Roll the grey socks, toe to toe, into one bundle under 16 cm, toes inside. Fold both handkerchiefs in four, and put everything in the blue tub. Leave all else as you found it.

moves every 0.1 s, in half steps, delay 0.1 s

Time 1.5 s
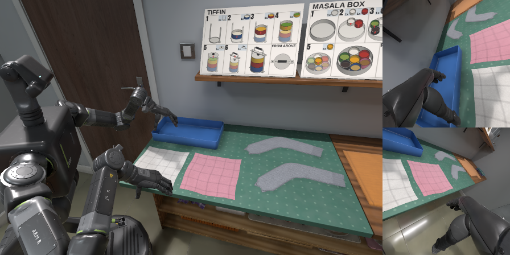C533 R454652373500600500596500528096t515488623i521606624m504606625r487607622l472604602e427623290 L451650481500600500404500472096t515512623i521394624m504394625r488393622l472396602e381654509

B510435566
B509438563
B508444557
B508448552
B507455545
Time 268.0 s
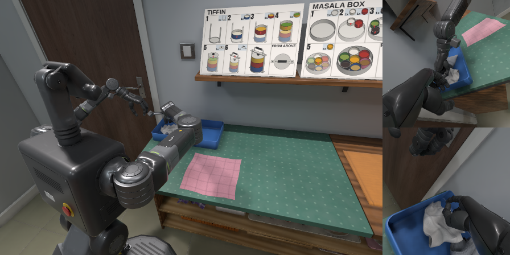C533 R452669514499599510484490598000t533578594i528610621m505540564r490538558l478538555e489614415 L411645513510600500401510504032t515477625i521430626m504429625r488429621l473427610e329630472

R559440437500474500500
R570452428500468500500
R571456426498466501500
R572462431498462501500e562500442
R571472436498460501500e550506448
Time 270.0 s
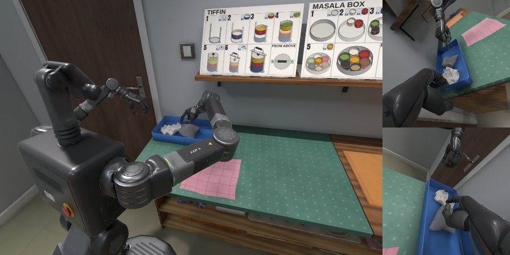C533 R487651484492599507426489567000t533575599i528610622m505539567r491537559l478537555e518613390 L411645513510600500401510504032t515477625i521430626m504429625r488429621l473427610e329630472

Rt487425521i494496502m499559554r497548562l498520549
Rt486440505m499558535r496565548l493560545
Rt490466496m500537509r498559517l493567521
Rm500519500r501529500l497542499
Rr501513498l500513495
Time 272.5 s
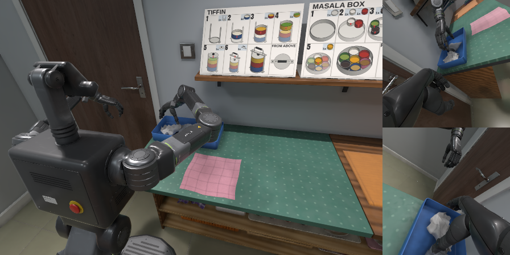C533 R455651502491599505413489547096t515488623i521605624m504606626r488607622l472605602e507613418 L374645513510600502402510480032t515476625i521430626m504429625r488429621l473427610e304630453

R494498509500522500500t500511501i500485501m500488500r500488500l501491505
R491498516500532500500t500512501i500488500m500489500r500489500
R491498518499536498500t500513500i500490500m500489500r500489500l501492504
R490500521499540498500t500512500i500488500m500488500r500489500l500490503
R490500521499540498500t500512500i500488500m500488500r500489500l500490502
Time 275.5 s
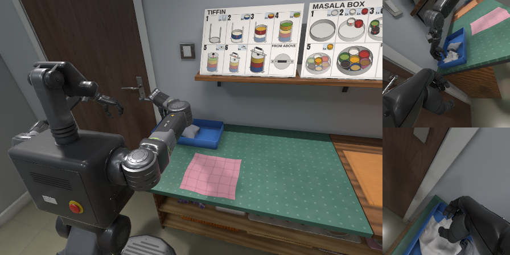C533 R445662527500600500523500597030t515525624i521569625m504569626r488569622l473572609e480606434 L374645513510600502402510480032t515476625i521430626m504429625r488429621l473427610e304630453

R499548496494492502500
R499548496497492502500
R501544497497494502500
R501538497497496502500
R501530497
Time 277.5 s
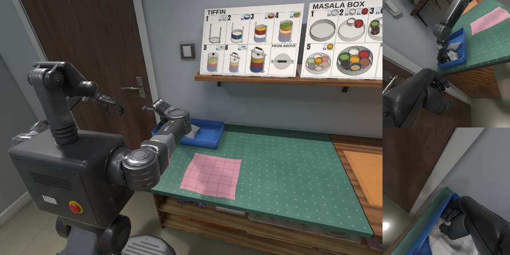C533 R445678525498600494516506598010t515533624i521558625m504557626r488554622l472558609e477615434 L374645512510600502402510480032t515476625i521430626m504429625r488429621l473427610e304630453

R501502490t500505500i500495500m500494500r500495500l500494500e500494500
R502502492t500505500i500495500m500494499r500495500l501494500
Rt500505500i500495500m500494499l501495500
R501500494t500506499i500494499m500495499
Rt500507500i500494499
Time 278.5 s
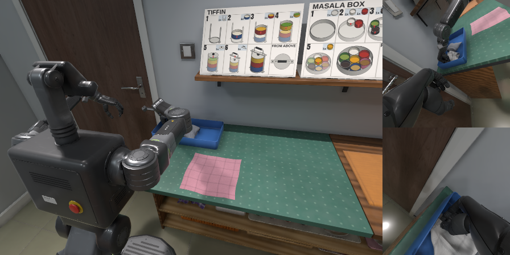C533 R444678524498600494516506598000t515538625i521552626m504549626r488547622l473549609e478614434 L374645512510600502402510480032t515476625i521430626m504429625r488429621l473427610e304630453

hold
hold
hold
R503482493503500498500t503526489i500485494
R504462488506500498500t503527489
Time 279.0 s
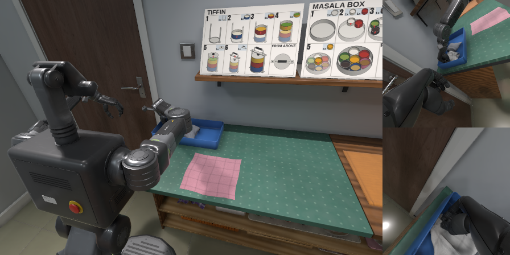C533 R445678524499600494516506598000t515539625i520552626m504549626r488547622l473549609e478614434 L374645513510600502402510480032t515476625i521430626m504429625r488429621l473427610e304630453

R506448484511500498500
R507446481512500497500i495488495m500491496
R505450478512500497500
R503450479513500498500
R503454479513500498500e532472486
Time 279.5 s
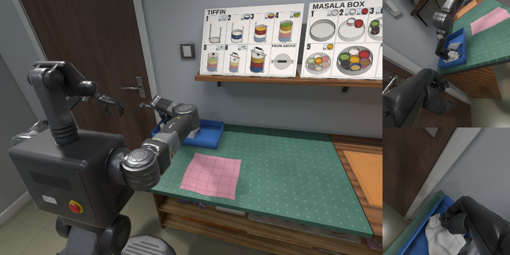C533 R446667521501600503516497599000t514543624i524549625m502549627r488547622l473549609e487608431 L374645512510600502402510480032t515476625i521430626m504429625r488429621l473427610e304630453

R504458481512500499500m503491495e527472487
R504472485506500498500i496489495
R502486492
hold
hold
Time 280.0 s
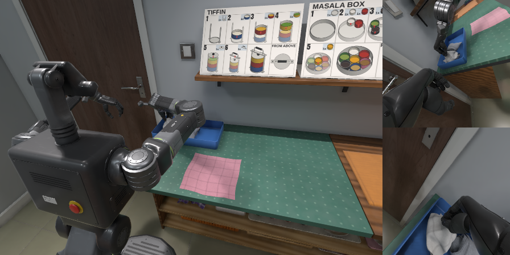C533 R446660518502600509516490598000t514546623i519552626m503551627r488547622l473549609e492603429 L374645512510600502402510480032t515476625i521430626m504429625r488429621l473427610e304630453

hold
hold
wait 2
Rm502487493
hold
hold
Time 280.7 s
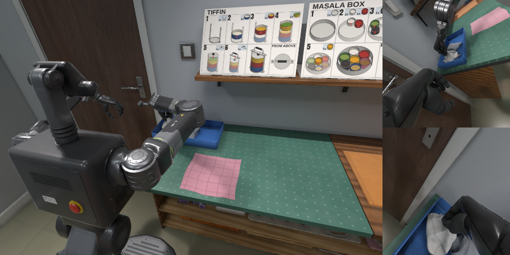C533 R446660518502600509516491598000t512546623i518551626m503553629r488547622l473549609e492603429 L374645513510600502402510480032t515476625i521430626m504429625r488429621l473427610e304630453

hold
hold
hold
hold
hold
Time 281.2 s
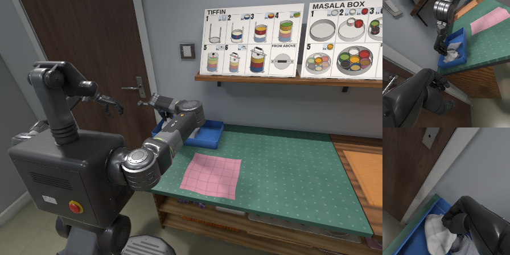C533 R446660518502600509516491598000t512546623i518551626m503554629r488547622l473549609e492603429 L374645513510600502402510480032t515476625i521430626m504429625r488429621l473427610e304630453

hold
R503470493504500499500 L509496496496496498500t500502500i500499500m500499501r500498500l500499500
R503440491512500499500 L520494494491492494500t500507500i500494500m500494501r500494500l500494500
R505416489513500498500 L528492491490488492500m500494500
R506414487513500498500 L529492493489488491500
R506410484513500498500e517460486 L529492493489488491500
R507414481513498498500e521456481 L529494493487488492500
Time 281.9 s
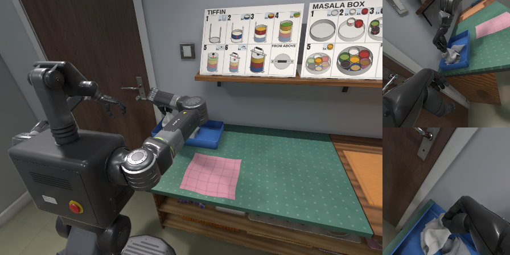C533 R447649517503599516516484597000t512546623i518551626m503554629r488547622l473549609e496598426 L378644512513599497404512474043t515482625i521424626m504424626r488424621l472422610e305631453

R508414480513496498500 L528494491489488491500
R511414476513496498500 L528492491489488491500
R513416472512496499500 L526492492490488492500
R514418467512494499500 L524492493490488492500
R514418467512492499500e528464467 L524494493490488492500
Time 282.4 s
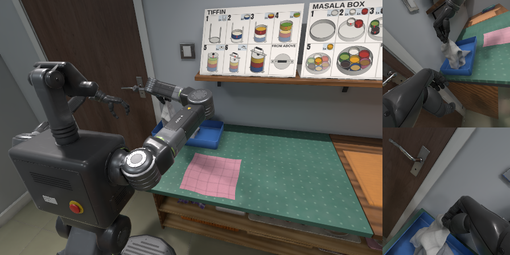C533 R448628513504596527514473595000t512546623i518551626m503554629r488547622l473549609e502588421 L385643510522597489409517463045t515483625i521424626m504423625r488423621l472421610e308633454

R516420463511492498500 L524494493490490492500
R518420462511492498500 L526494492490490492500
R521422462512492499500 L526494492489488491500
R526422459510490501500 L531492492486486490500
R529426457507488500500e534480454 L535492491485484488500
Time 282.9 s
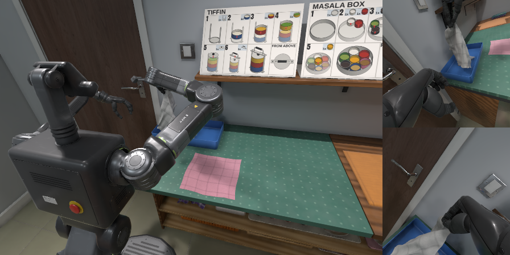C533 R452607505503593538507462592000t511546623i518551626m503554629r488547622l473549609e510581412 L391642509531594483414519452045t515483625i521424626m504423625r488423621l472421610e309634454

R533432456507488500500e533478449 L538492489485484488500
R533440459507490500500e531486453 L537492490485484488500
R529452464504490499500 L531492492489486491500
R522462471503492501500 L524494493490488492500
R515476483
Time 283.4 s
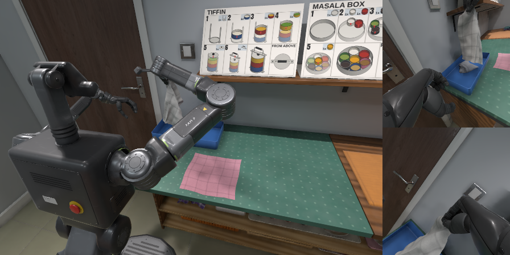C533 R459593496499590543500457590000t511546623i518551626m503554629r488547622l473549609e518577400 L400640507541588476422520440045t515483625i521424626m504423625r488423621l472421610e312637454

L505498497
R501496497
hold
hold
R501498497502500499500
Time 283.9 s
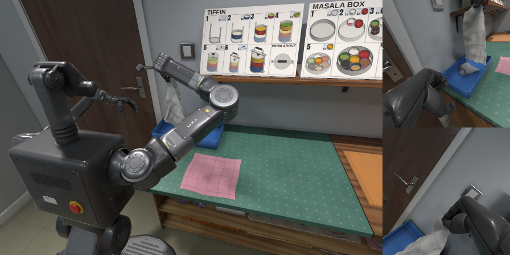C533 R461589494498590543497456590000t511546623i518551626m503554629r488547622l473549609e519577398 L402640506544586475425520436045t515483625i521424626m504423625r488423621l472421610e312638454

hold
hold
hold
B494499500
B481498500
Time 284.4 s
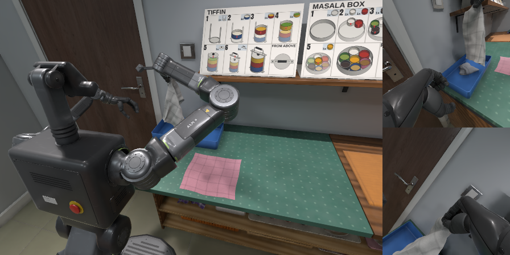C533 R461589494498590544497456590000t511546623i518551626m503554629r488547622l473549609e519577398 L402640506544586475425520436045t515483625i521424626m504423625r488423621l472421610e312637454

B465496500
B452494501
L498490487502500499500 B445493501
B443494500
B447494500
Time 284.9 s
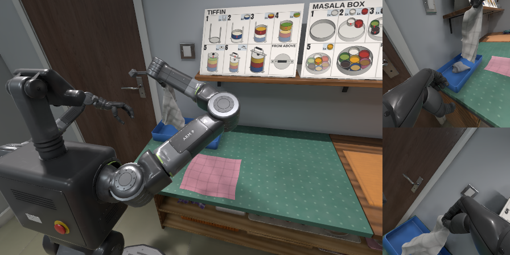C533 R457588474498590544497456590000t511546623i518551626m503554629r488547622l473549609e516577379 L398640487544586476425520436045t515483625i521424626m504423625r488423621l472421610e308637435

B455495500
B468496501
B485499500
hold
hold
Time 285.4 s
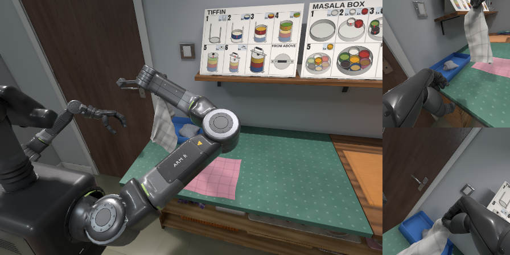C533 R454588454498590544497456590000t511546623i518551626m503554629r488547622l473549609e512577360 L395639467545586476426520436045t515483625i521424626m504423625r488423621l472421610e305638416

hold
hold
hold
hold
hold
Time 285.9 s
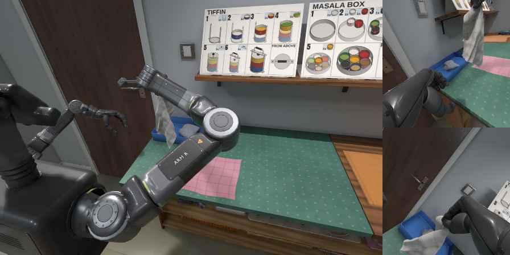C533 R454589456498590544497456590000t511546623i518551626m503554629r488547622l473549609e512577360 L395640468544586475426520436045t515483625i521424626m504423625r488423621l472421610e305638416

hold
hold
hold
hold
hold
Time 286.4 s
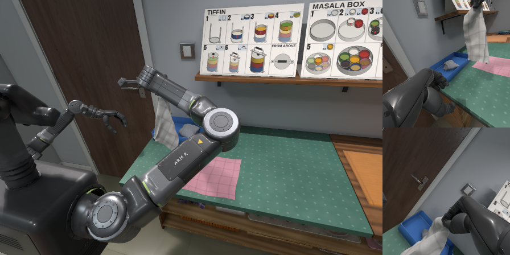C533 R454589456498590544497456590000t511546623i518551626m503554629r488547622l473549609e512577360 L395640468544586475426520436045t515483625i521424626m504423625r488423621l472421610e305638416

hold
hold
hold
hold
hold
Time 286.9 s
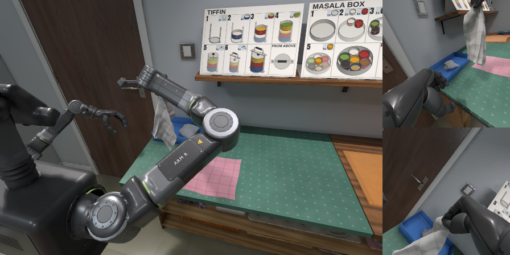C533 R454589456498590544497456590000t511546623i518551626m503554629r488547622l473549609e512577360 L395640468544586475426520436045t515483625i521424626m504423625r488423621l472421610e305638416

hold
hold
hold
hold
hold
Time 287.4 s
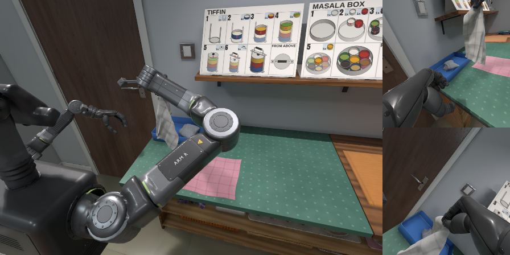C533 R454589456498590544497456590000t511546623i518551626m503554629r488547622l473549609e512577360 L395640468544586475426520436045t515483625i521424626m504423625r488423621l472421610e305638416

hold
hold
hold
hold
hold
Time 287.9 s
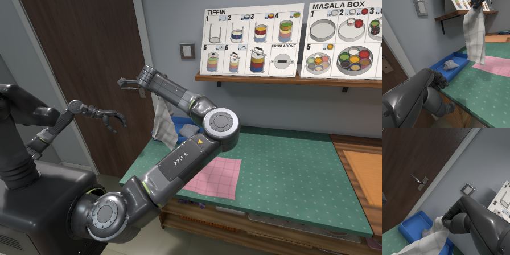C533 R454589456498590544497456590000t511546623i518551626m503554629r488547622l473549609e512577360 L395640468544586475426520436045t515483625i521424626m504423625r488423621l472421610e305638416

hold
hold
hold
hold
hold
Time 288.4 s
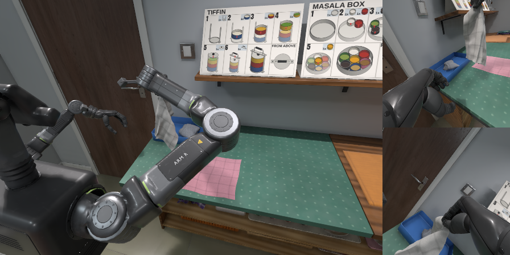C533 R454589456498590544497456590000t511546623i518551626m503554629r488547622l473549609e512577360 L395640468544586475426520436045t515483625i521424626m504423625r488423621l472421610e305638416

hold
hold
hold
hold
hold
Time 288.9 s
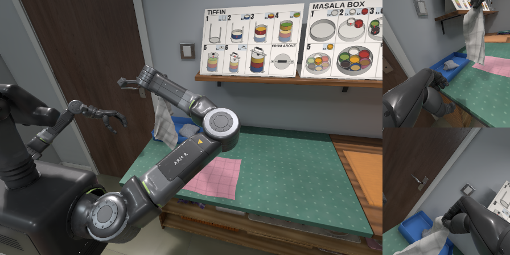C533 R454589456498590544497456590000t511546623i518551626m503554629r488547622l473549609e512577360 L395640468544586475426520436045t515483625i521424626m504423625r488423621l472421610e305638416

hold
hold
hold
hold
hold
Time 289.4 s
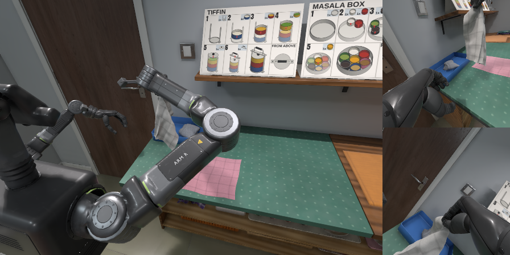C533 R454589456498590544497456590000t511546623i518551626m503554629r488547622l473549609e512577360 L395640468544586475426520436045t515483625i521424626m504423625r488423621l472421610e305638416

hold
hold
hold
hold
hold
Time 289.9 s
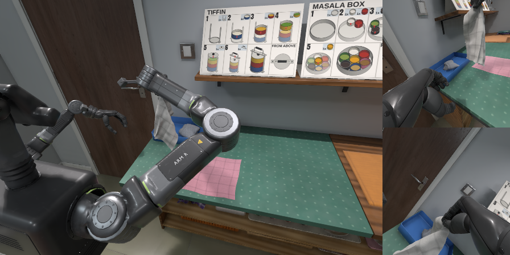C533 R454589456498590544497456590000t511546623i518551626m503554629r488547622l473549609e512577360 L395640468544586475426520436045t515483625i521424626m504423625r488423621l472421610e305638416

hold
hold
hold
hold
hold
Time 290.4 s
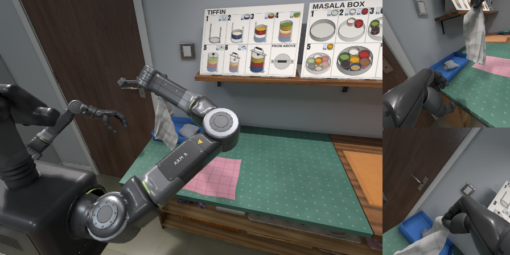C533 R454589456498590544497456590000t511546623i518551626m503554629r488547622l473549609e512577360 L395640468544586475426520436045t515483625i521424626m504423625r488423621l472421610e305638416

hold
hold
hold
hold
hold
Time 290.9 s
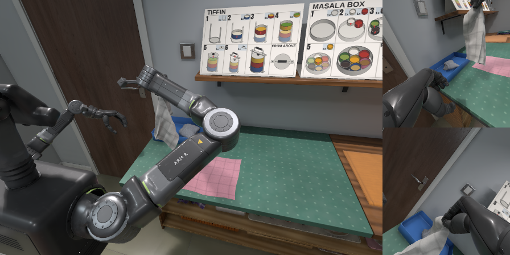C533 R454589456498590544497456590000t511546623i518551626m503554629r488547622l473549609e512577360 L395640468544586475426520436045t515483625i521424626m504423625r488423621l472421610e305638416

hold
hold
hold
hold
hold
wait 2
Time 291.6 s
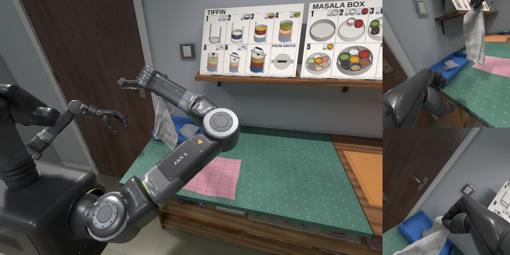C533 R454589456498590544497456590000t511546623i518551626m503554629r488547622l473549609e512577360 L395640468544586475426520436045t515483625i521424626m504423625r488423621l472421610e305638416

hold
hold
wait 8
R499498496500486500500 L513500508498504501500t500501500i500499500m500499500r500499500l500499500
R501498494500472500500 L525500519498508501500t500502500i500497500m500498500r500497500l500497500
R503498493500464500500 L537500526499510503500t500502500
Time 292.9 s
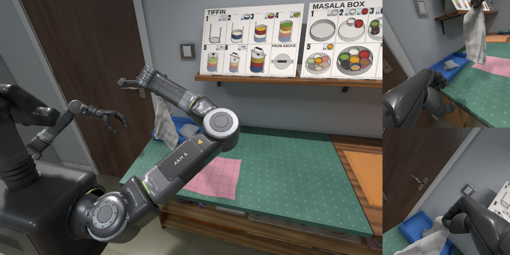C533 R454589455497590544494456590000t511546623i518551626m503554629r488547622l473549609e513578360 L395640469544586475425520437045t515483625i521423626m504423625r488423621l472421610e306637417

R504500492500462500500 L537500526499510503500
R502498492500460500500 L537500526498510504500
R502496492500460500500 L534500526498510504500
R500496493500460500500 L537500523498510504500
R500498493500460500500 L538500521498510501500
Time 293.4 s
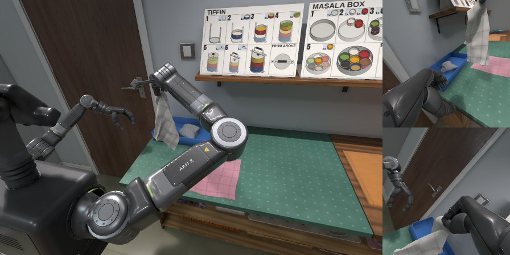C533 R454589454484590540466457583000t511546623i518551626m503554629r488547622l473549609e517584357 L404641476539587469419517443049t515485625i521421626m504421625r488420621l472418610e319634423

R498498494501460502500 L539500520498510501500
R498496494501460502500e495520518 L540502517497510502500
R498496494500460500500 L540502514497512502500
R500496493500460500500 L541500511497512502500
R498498494500460500500 L543500507497510502500
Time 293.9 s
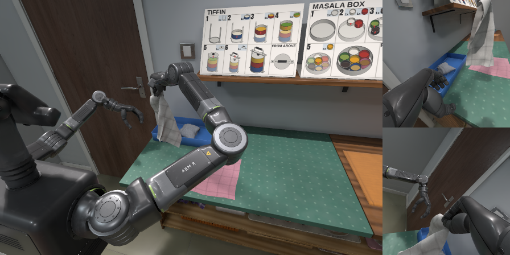C533 R454589453471590533441456568000t511546623i518551626m503554629r488547622l473549609e516589360 L414642480535586463414514451049t515485625i521421626m504421625r488420621l472418610e333629428

R498498494500462500500 L544500505497510502500
R498498494500464500500 L541500504497510502500
R497498495500464500500 L537500505497510499500
R497496495500470500500 L531500503498508501500
R497498495500478500500 L523500502498506501500
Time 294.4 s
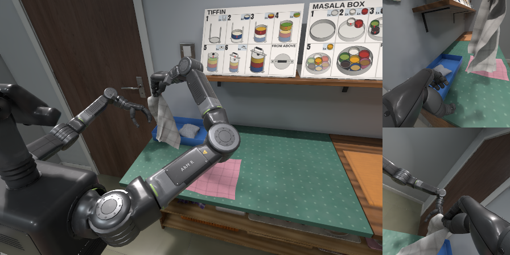C533 R453589451462590522423456546000t510546623i518551625m503555629r488547622l473549609e512594368 L424642482530585457410511458049t515485625i521421626m504421625r488420621l472418610e348622430

hold
hold
L498498497
L498498497
hold
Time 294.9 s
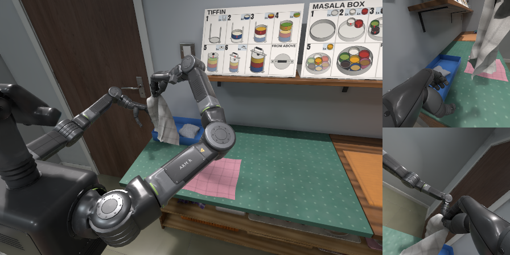C533 R453589451460590519419456538000t510546623i518551625m503555629r488547622l473549609e510594371 L427643483528585455409510461049t515485625i521421626m504421625r488420621l472418610e354618430

hold
hold
R496498501 L495498496
hold
hold
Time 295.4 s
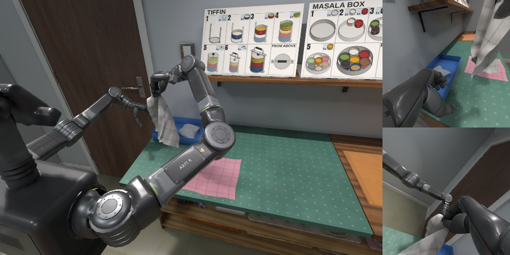C533 R453589451460590518419456538000t510546623i518551625m503555629r488547622l473549609e510594371 L427643483528585456409510461049t515485625i521421626m504421625r488420621l472418610e354618430

hold
hold
hold
hold
hold
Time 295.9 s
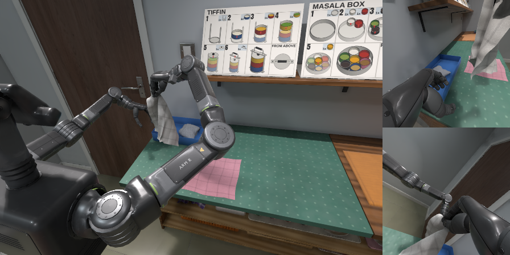C533 R453589451460590519419456538000t510546623i518551625m503555629r488547622l473549609e509594371 L427643483528585455409510461049t515485625i521421626m504421625r488420621l472418610e354618430

hold
hold
hold
hold
hold
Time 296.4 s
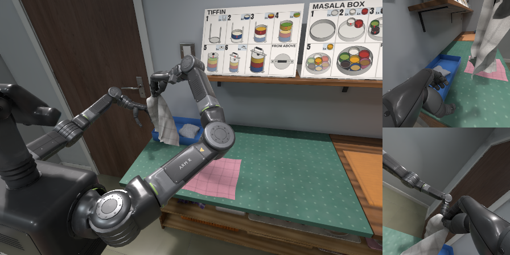C533 R453589451460590519419456538000t510546623i518551625m503555629r488547622l473549609e509594371 L427643483528585455409510461049t515485625i521421626m504421625r488420621l472418610e354618430

hold
hold
hold
hold
hold
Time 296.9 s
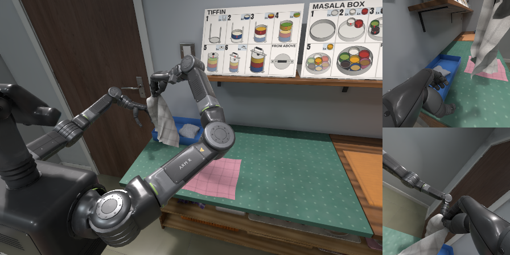C533 R453589451460590519419456538000t510546623i518551625m503555629r488547622l473549609e509594371 L427643483528585455409510461049t515485625i521421626m504421625r488420621l472418610e354618430

hold
hold
hold
hold
hold
